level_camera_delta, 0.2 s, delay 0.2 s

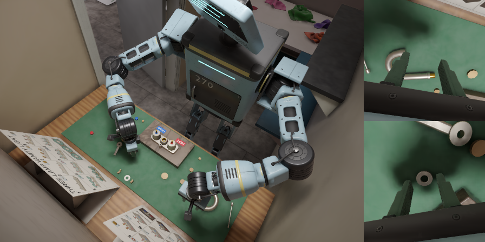R -177 1020 531, 0 100 0, -32 0 95, 41. L 103 915 249, -1 100 0, -84 0 54, 50. Base. Camera 1058, 6 81 58, 100 -7 0

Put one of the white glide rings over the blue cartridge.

R500510500 L500500500 B500500500
